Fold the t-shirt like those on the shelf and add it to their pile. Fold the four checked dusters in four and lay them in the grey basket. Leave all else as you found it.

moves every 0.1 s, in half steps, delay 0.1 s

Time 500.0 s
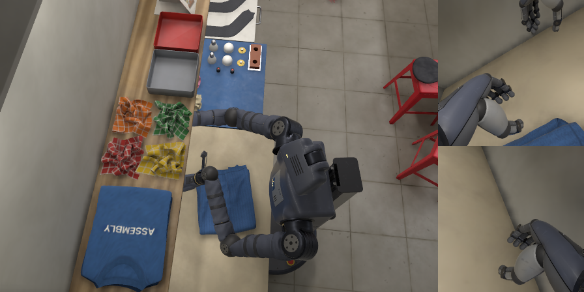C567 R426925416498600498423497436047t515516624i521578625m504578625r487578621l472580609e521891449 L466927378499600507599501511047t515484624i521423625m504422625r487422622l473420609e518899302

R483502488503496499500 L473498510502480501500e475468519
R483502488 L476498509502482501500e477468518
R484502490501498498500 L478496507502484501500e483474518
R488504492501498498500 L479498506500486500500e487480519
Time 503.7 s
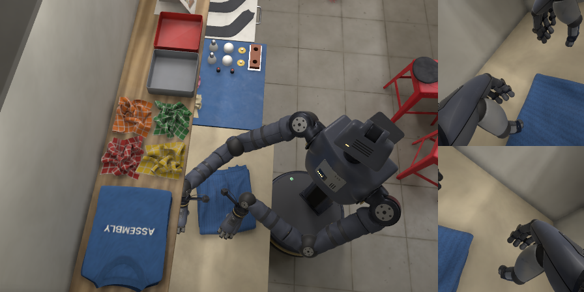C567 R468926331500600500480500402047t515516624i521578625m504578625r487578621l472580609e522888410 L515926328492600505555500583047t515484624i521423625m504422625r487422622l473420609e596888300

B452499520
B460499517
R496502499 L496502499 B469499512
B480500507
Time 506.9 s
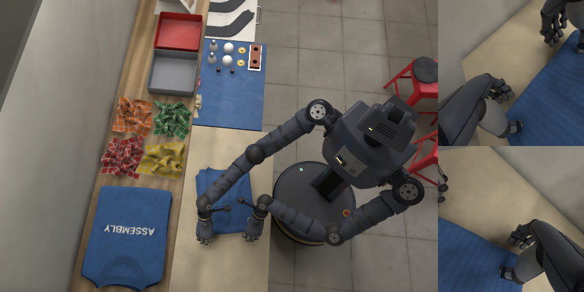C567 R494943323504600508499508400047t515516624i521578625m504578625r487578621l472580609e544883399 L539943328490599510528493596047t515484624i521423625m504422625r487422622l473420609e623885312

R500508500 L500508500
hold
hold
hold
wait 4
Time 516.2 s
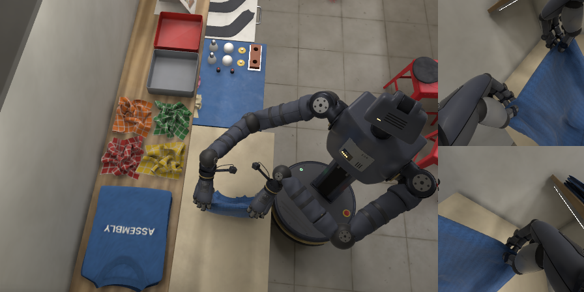C567 R493881342503599483480484403004t518540623i522560626m504558625r487554622l472554609e539869431 L539881338483598494554514583001t517457622i520439626m504442624r488446622l472444609e616842303

R502460501e501462503 L500460500e500460500
R500460500e501462503 L502462501e500460500
R500462500e502462501 L502462501e500462500
R500460500e502460501 L500460500e500460500
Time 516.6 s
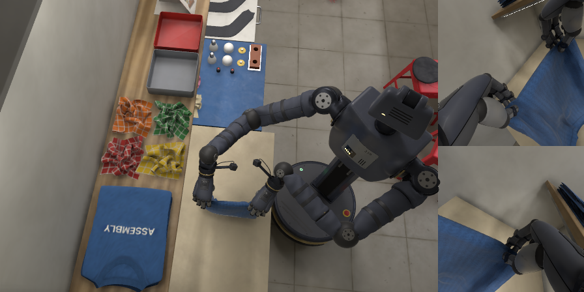C567 R493872342503599483480484403004t518540623i522560626m504558625r487554622l472554609e539860431 L539872337483598494554515583001t517457622i520439626m504442624r488446622l472444609e616833303

R500456500e500458500 L500456500e500458500
R500458500e499460502 L500458500e500460500
R502462501e501464503 L502462501e500462500
R502462501e502464501 L502462501e500462500
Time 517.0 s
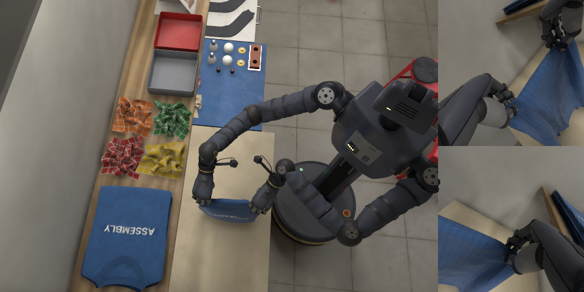C567 R493863342503599483480484403004t518540623i522560626m504558625r487554622l472554609e539851431 L539863338483598494554514583001t517457622i520439626m504442624r488446622l472444609e616824303

R500460500e502462501 L501460498e500460500
R500460500e500460500 L501460498e500460500
R501458498e499460502 L502458501e500460500
R502460501e499462502 L502462501e500462500
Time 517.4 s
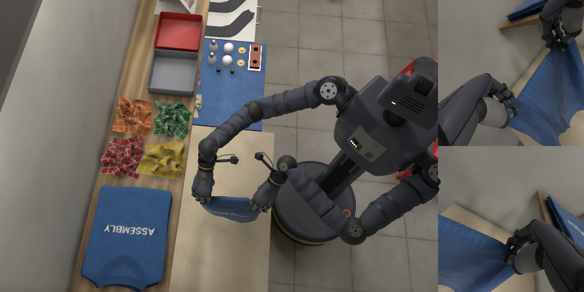C567 R493855342503599483480484403004t518540623i522560626m504558625r487554622l472554609e539843431 L539855337483598494554514583001t517457622i520439626m504442624r488446622l472444609e617815303

R502462501e502464501 L500464500e500464500
R500462500e502462501 L500462500e500462500
R500460500e502460501 L502460501e500460500
R500464500e503462503 L502464501e500462500
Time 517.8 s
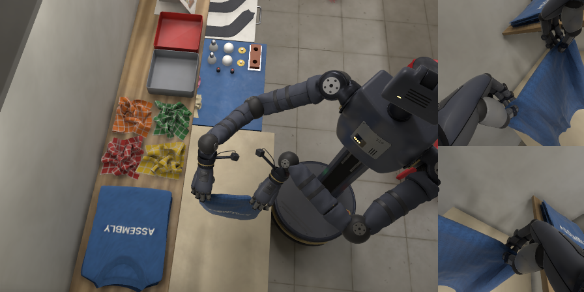C567 R493846342503599483480484403004t518540623i522560626m504558625r487554622l472554609e539834431 L539846337483598494554514583001t517457622i520439626m504442624r488446622l472444609e617807303

R502474501e503468503 L502474501e502468501
R502484501e503480503 L500482500e500480500
R500492500
hold
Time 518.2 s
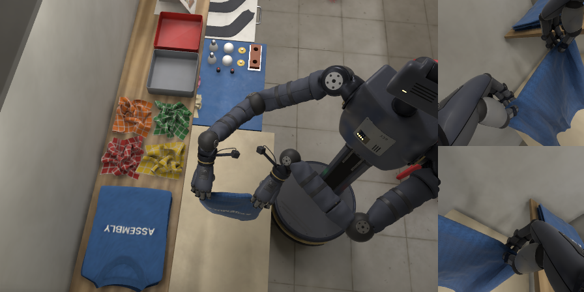C567 R493841342503599483480484403004t518540623i522560626m504558625r487554622l472554609e540827431 L539841338483598494554515583001t517457622i520439626m504442624r488446622l472444609e617800303

hold
hold
hold
hold
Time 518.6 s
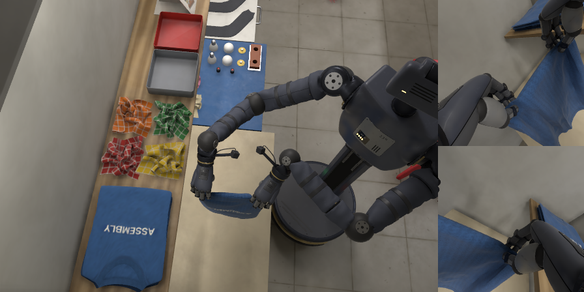C567 R493841342503599484480484403004t518540623i522560626m504558625r487554622l472554609e540827431 L539841337483598494554514583001t517457622i520439626m504442624r488446622l472444609e617800303

hold
hold
hold
hold
hold
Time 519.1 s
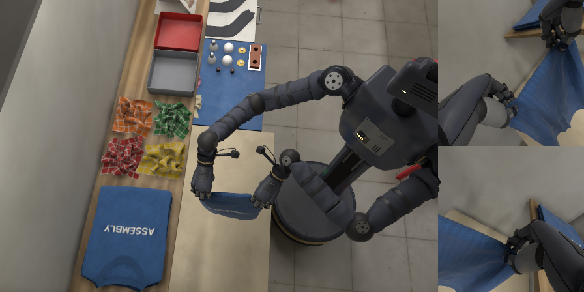C567 R493841342503599484480484403004t518540623i522560626m504558625r487554622l472554609e540827431 L539841338483598494554514583001t517457622i520439626m504442624r488446622l472444609e617800303

hold
hold
hold
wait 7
R504488493496502501500 L504488493496502499500
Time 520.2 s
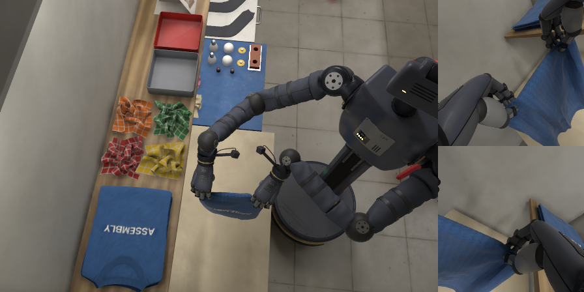C567 R493841342503599484480484403004t518540623i522560626m504558625r487554622l472554609e540827431 L539841338483598494554514583001t517457622i520439626m504442624r488446622l472444609e617800303

R506476487491502501500 L506476487492502499500
R508470484489502501500 L508470484487502500500
R510468482489502501500 L510468482487504500500
R510464482487502500500 L511464480485504499500
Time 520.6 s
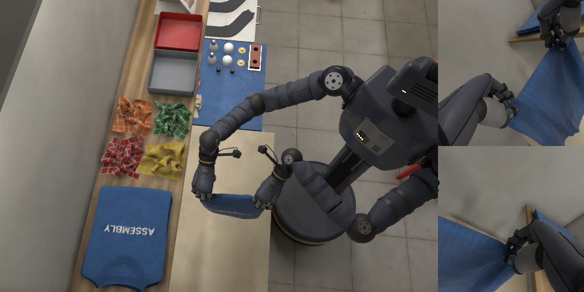C567 R494836339502597477479478405003t518540623i522560626m504558625r487554622l472554609e540827430 L540836334484598487555520581001t517457622i520439626m504442624r488446622l472444609e617797302

R509460480487502502500i498481493 L510462478485502499500
R510458478487502502500 L510458476484502499500
R512456479485504501500r500498500 L513456475483502501500e505462487
R512454477483504501500m501492497l500499500 L513454475483502501500t501481491
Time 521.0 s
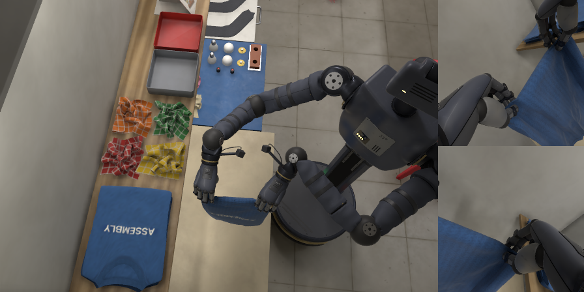C567 R496828334501595468478469408003t518540623i523560627m504558625r487554622l472554609e540828429 L542827329483596476557529577001t517457622i520439626m504442625r488446622l472444609e618792299

R515454475483502501500 L512454472483502501500
R513452475485502501500r501497499 L512454472481502500500l500501500
R513452475484502503500 L513452473480502502500
R513452473484502503500 L513452473482502502500
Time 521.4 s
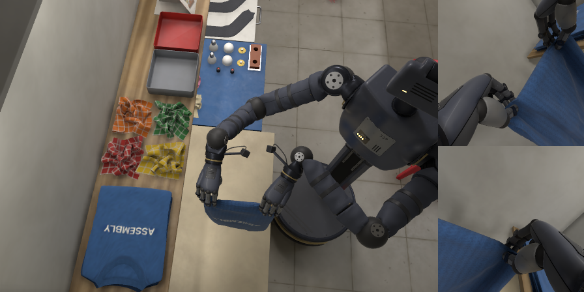C567 R499817328499590456476457413003t518541623i523560627m504558626r487554622l472553609e540828426 L544817322482591463558540571001t517456621i520439626m504442625r488446622l472445609e619784296

R513452473485504501500t500524489 L512452472482502502500
R513452475485504501500 L512452472485500501500e513462487
R513454475485502501500 L513454473485500501500r500501500e515462486
R512456477487502502500t500524489 L513456475484500503500e515466488
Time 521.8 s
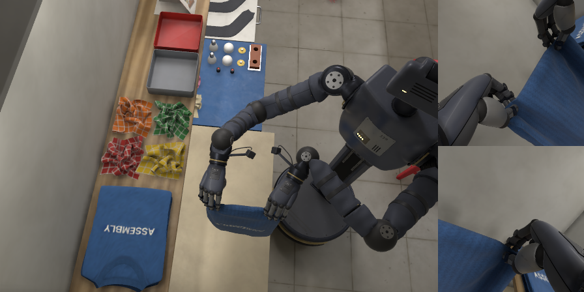C567 R501807322497584446475447419003t518541623i523560627m504558626r488553622l472553609e540827422 L547806316481586452558549565001t517456621i520439626m504441625r488446622l472445609e622777293

R512456477487502502500 L511456474486500504500
R513454475486502504500 L511456474489500502500
R513456475489502502500i497480492 L512456472489500502500
R513456475489500502500t500524489 L513454473489500502500
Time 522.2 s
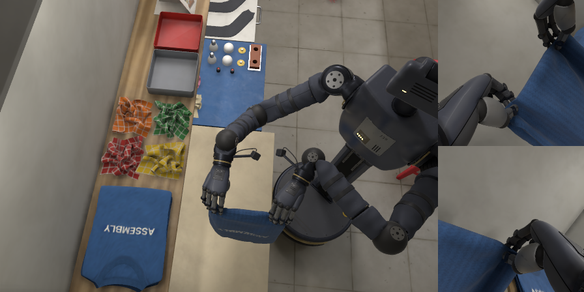C567 R504797316495578438475439425003t518541623i523560627m504558626r488553622l472553609e541826417 L549797310479580444557557559001t517456621i520439626m504442625r488447622l472445609e625770290

R511454474489500502500 L513452473489500502500
R513452473489502502500 L512452470486500504500
R513450473489502502500 L512450470486500504500e525466488
R513450473489502502500 L513450468488498504500e528466486
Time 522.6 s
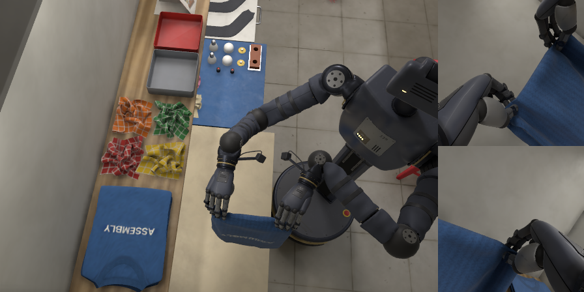C567 R506786310493573432475433430003t518541623i523560627m504558626r488553622l472553609e540824411 L552786303477574437556564554001t517456621i520439626m504442625r488447622l472445609e630764287

R514448471489502502500 L515450469489498502500e528472486
R514450471489502502500 L514450471489498502500e527474488
R513450473489502502500 L512448470490500505500e527474490
R513450473489502502500 L512450470490500505500
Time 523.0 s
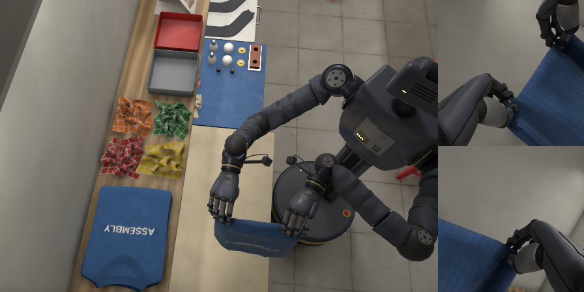C567 R509775303491567426476427436003t518541623i523560627m504558626r488553622l472553609e540820404 L554775296476568430553569549001t517456621i520439626m504441625r488447622l472445609e636758284

R513452473490502503500 L512452470490498505500
R513452473490500503500 L512454470490498503500
R512454477490500503500 L512454472490498503500
R512458477490502503500 L511458474490500503500
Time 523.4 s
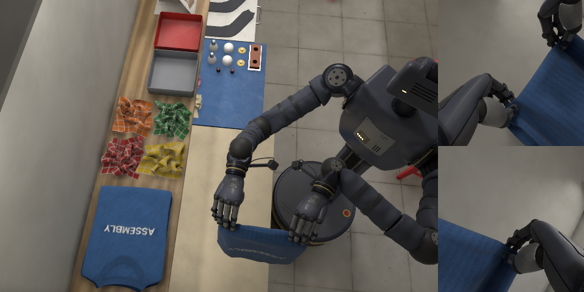C567 R512764297489561422477422442003t518541623i523560627m504558626r488553622l472553609e541815397 L557764289474562426551574544000t517456621i520439626m504441625r488447622l472445609e642753282

R510460478490502503500 L512460477492500504500e525480494
R512462479491500501500 L512462479492500504500
R510464482493500502500e498478487 L509464480492498504500
R508470484493502502500e491476497 L508470482494498504500
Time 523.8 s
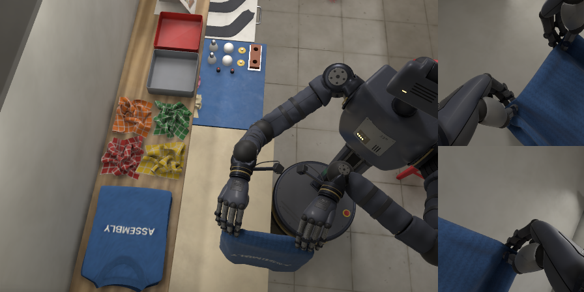C567 R514755292488556418478418447003t518541623i523560627m504558626r488553622l472553609e542811391 L559755283473556422549578539000t517456621i520439626m504441625r488447622l472445609e647749280

R505472487493502502500 L506472483494498504500
R506478489 L505476487495500502500
R506482489496500501500 L505482491496500501500
R504490493 L504490495
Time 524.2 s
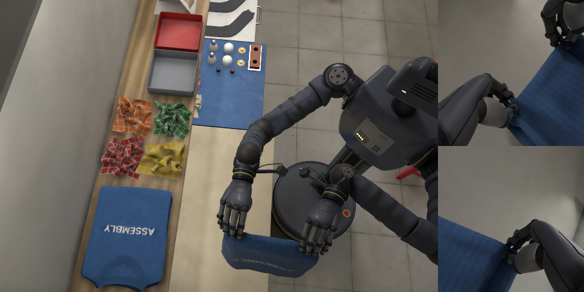C567 R515750289487553416479416450003t518542623i523560627m504558626r488553622l472553609e541806390 L560749280472553420547580537000t517456621i520439626m504441625r488447622l472445609e650748279

hold
hold
hold
hold
